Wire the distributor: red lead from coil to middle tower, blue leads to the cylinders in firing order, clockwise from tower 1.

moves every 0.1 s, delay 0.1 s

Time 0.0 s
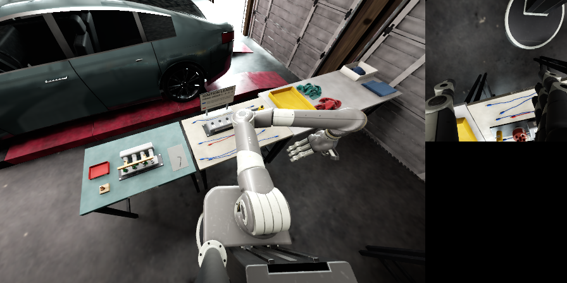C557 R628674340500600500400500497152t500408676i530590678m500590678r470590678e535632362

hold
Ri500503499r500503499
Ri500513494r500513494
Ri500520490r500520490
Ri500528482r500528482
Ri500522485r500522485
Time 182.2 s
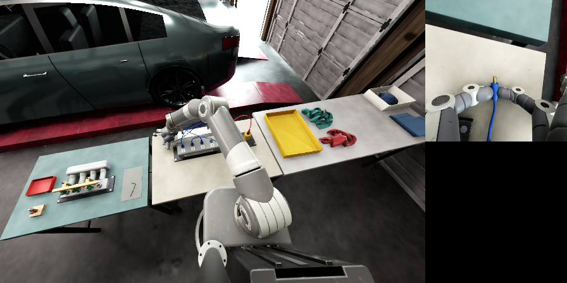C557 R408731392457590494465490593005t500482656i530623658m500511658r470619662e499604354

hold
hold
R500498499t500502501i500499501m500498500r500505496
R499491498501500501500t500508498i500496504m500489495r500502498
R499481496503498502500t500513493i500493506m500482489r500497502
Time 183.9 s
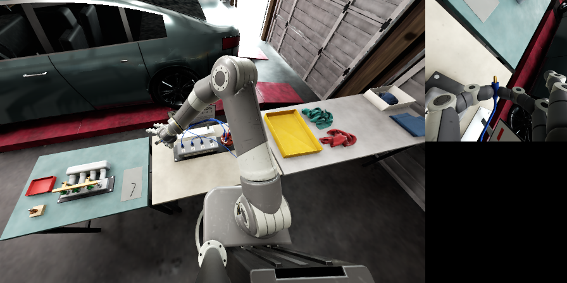C557 R420690375443579522438441551005t500483658i530598675m500512659r470602673e515554334

R530473492516491501500i500498501r500496502e508469470
R531474493517492500500i500498501r500495503e505471468
R529475493517492500500e506475470
R530483496516492500500e507483479
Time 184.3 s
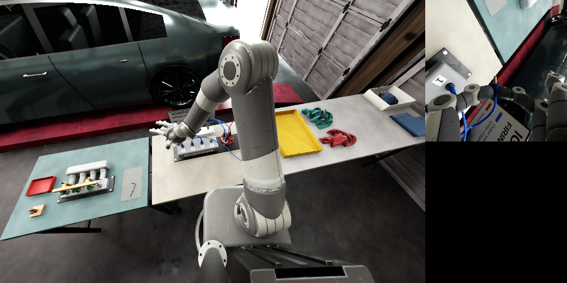C557 R434678372438571533433430525005t500483658i530596676m500512659r470598675e519541321

R530491498514492500500e508491490
R530497499513493501500e510497499
R529499499513492501500
R529503501512491502500
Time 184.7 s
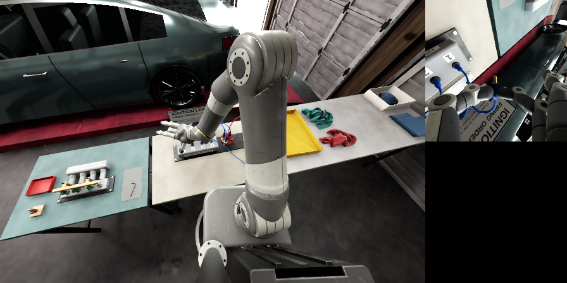C557 R447674371433562540432426501005t500484658i530596676m500512659r470597676e523539319

R529506502511491502500
R530508501512492502500
R530508501513492502500
R530509501513493501500
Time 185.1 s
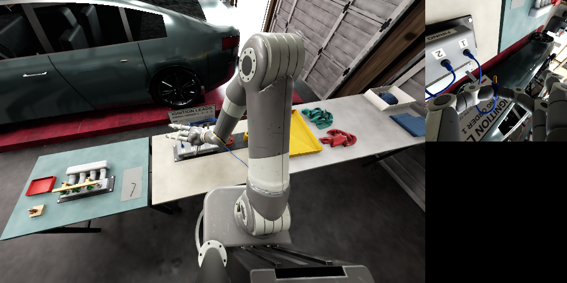C557 R460676371426553541436427478005t500484658i530595676m500512659r470597676e530544327

R531509502514494500500
R532510502516495499500
R532510503517496498500
R532511504517497498500
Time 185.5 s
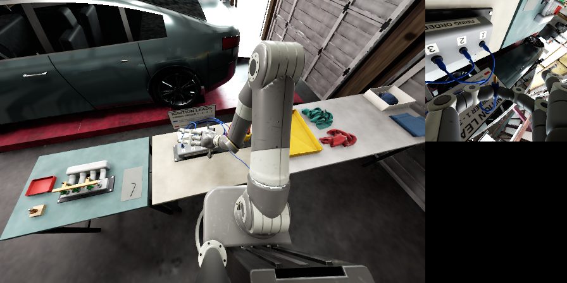C557 R473679372422543545438435456005t500484658i530595676m500512659r470596676e537552336

R532512505518498497500
R528514509519499496500
R522515514520501495500
R518516517519503494500
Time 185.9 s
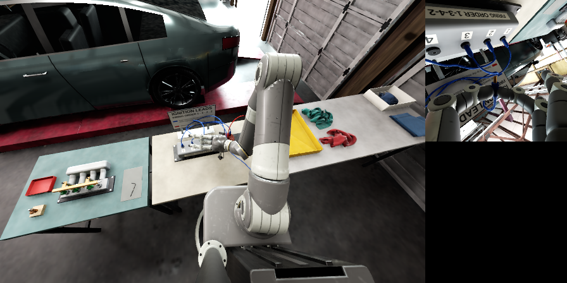C557 R486685375423533554437453438005t500484658i530595676m500512659r470596676e545565346

R515516517518505493500
R512516517517507492500
R510516518517508491500
R510515517515506492500
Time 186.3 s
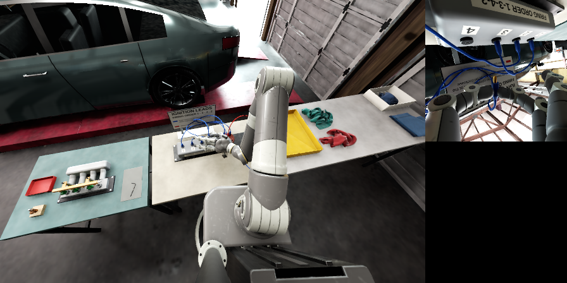C557 R492692383431525568428479434005t500484658i530595676m500512659r470596676e548578353

R509513515513503494500
R505508509507502497500
R502503503502501499500
Rt500514491i500499500m500478487r500500499
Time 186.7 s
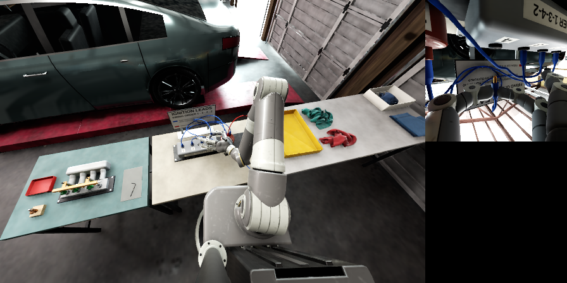C557 R495696389436520574424495435005t500484658i530595676m500512659r470596676e549586356

Rt500511494i500498501m500483491r500499500
Rt500509495i500508496m500486493r500508495
Ri500514492r500514492
Ri500514492r500514492
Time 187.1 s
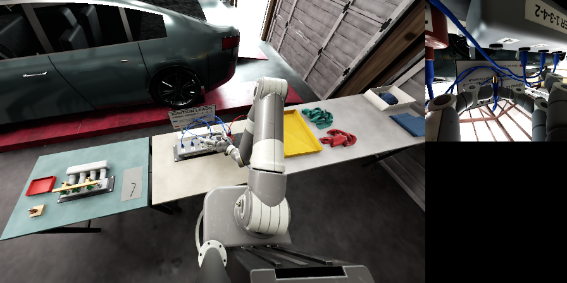C557 R496696389436520574424495435005t500483658i530598675m500512660r470599674e550586356

Ri500514491r500514491
Ri500514491r500513490
Ri500513490r500513490
Ri500512490
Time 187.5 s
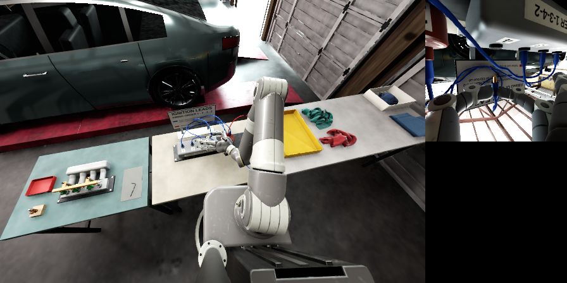C557 R496696389436520574424495435005t500483658i530617664m500512660r470617663e550586356

Ri500505495
hold
hold
R497502496
R495506492501500499500
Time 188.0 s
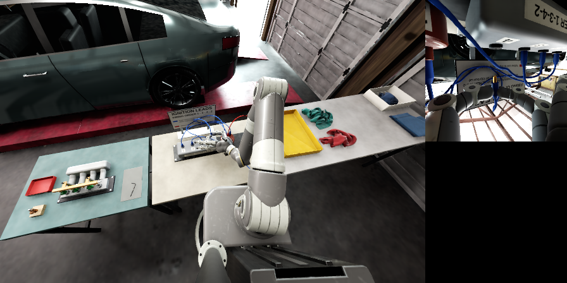C557 R496696389436520574424495435005t500483658i530620661m500512660r470623658e549586356

R495511491e497515505
R497514493501500499500e497518506
R498516496501499499500
R500517500501499499500
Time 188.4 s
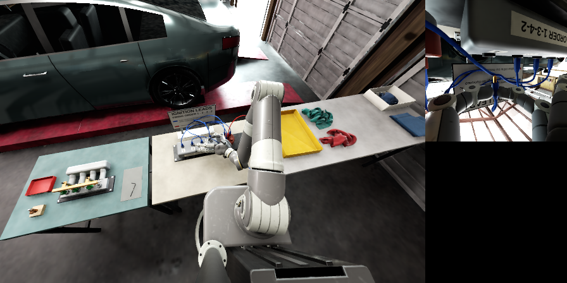C557 R494701385436520574424497435005t500483658i530620661m500512660r470623658e549593358

R502513504
R502507506
R502503506
R502501506
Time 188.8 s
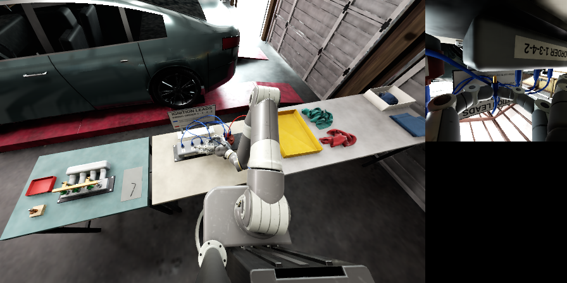C557 R494706387435519574425498434005t500483658i530620661m500512660r470623658e548597359

R502500504
hold
R500500500
hold
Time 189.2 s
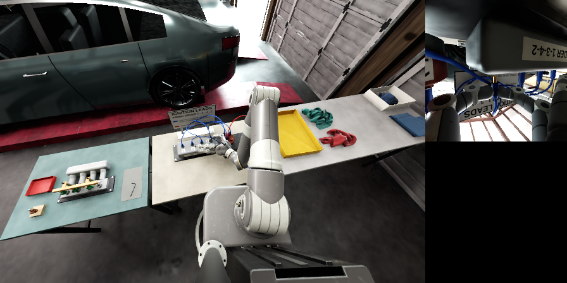C557 R495706388435520574425498434005t500483658i530620662m500512660r470623658e548597359

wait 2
R500501500501500499500
R500502500502499498500
R500503500
R500503500
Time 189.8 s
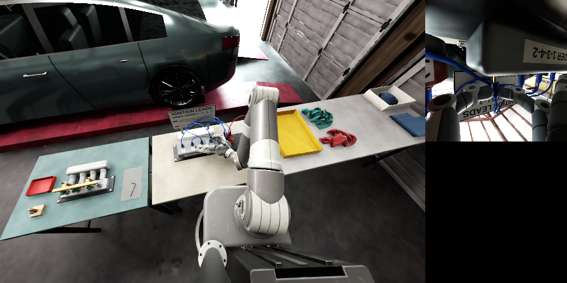C557 R495707388435520573425500434005t500483658i530620662m500512660r470623658e548598360

R501504500
R501504501r500503497
R500504501
R500503501i500505495
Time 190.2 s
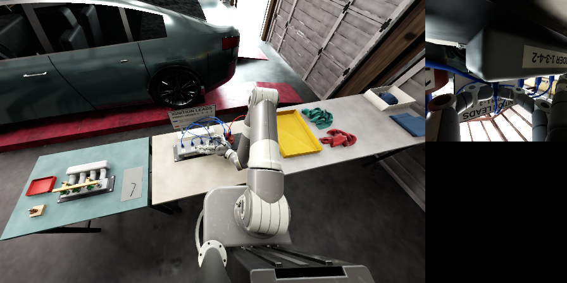C557 R495709389435519573425499433005t500483658i530621660m500512660r470625656e548599360

hold
Ri500505495
Rr500500501
hold
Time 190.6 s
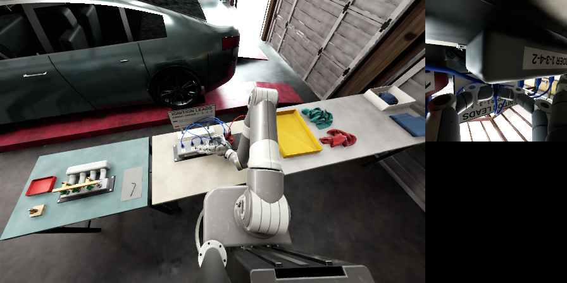C557 R495709389435520573426500433005t500483658i530621660m500512660r470626655e548599360

R500502500
R501504500
R501506500
R501507500
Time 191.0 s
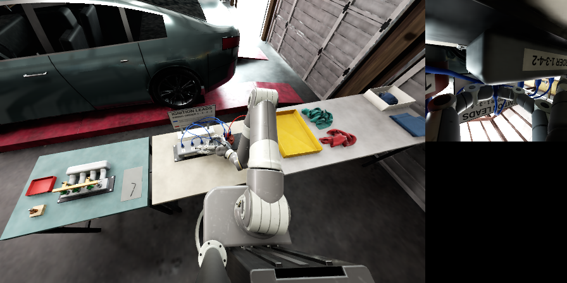C557 R495709389435519573426500433005t500483658i530622660m500512660r470626656e548600360

R501509500i500505495
R500510501
R500511501
R500511501
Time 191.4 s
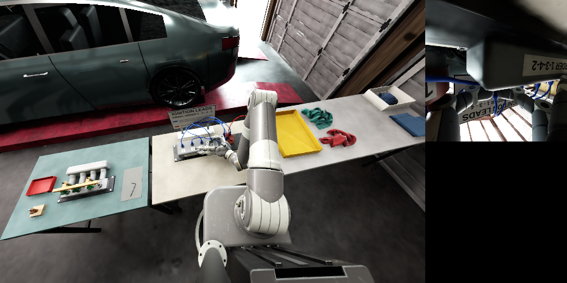C557 R495711389434519573426501433005t500483658i530622659m500512660r470626656e548602361

R501512500i500505495
R502511499
R502511498
hold
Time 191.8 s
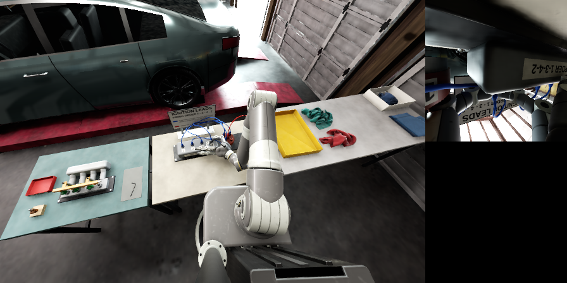C557 R495711389435519574425502434005t500483658i530623659m500511659r470626656e548602361

hold
R501508500i500505495
R500508500
hold
Ri500505495
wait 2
R500505500
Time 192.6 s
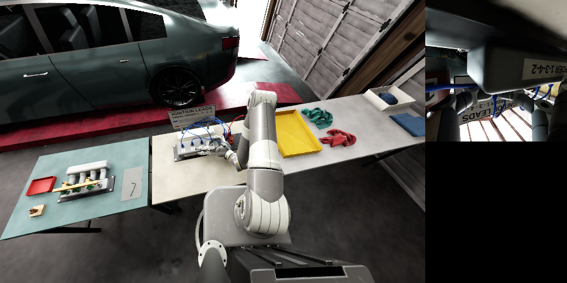C557 R495711389435519574425502434005t500483658i530624657m500511659r470626656e548602361

R500502500
R500500500
R500499500
R499499500
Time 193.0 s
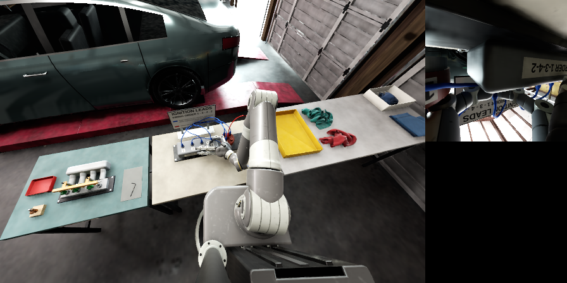C557 R495711388435520574425500434005t500483658i530625657m500511659r470626656e548602360

hold
R499499500
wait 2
R500502501
R501505501
R500507501
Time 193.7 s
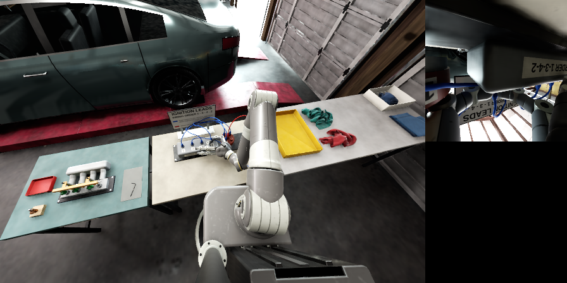C557 R495711389435519574425501434005t500483658i530625657m500511659r470626656e549602361

R500508501
R501509500
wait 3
R501509501
hold
hold
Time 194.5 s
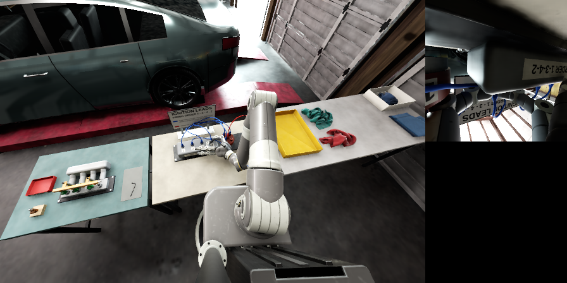C557 R495712389435519574425502434005t500483658i530625657m500511659r470626656e548603361

R500505501
R500502500
R500500500
hold
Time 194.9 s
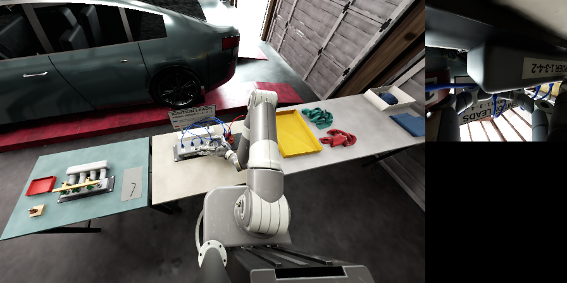C557 R495711388435520574425500434005t500483658i530625657m500511660r470626656e549602360

hold
Rt500498500i500500499m500506501r500499501
Rt500492501m500512501
Rt500491501i500501499m500514501
Rt500492500m500509500
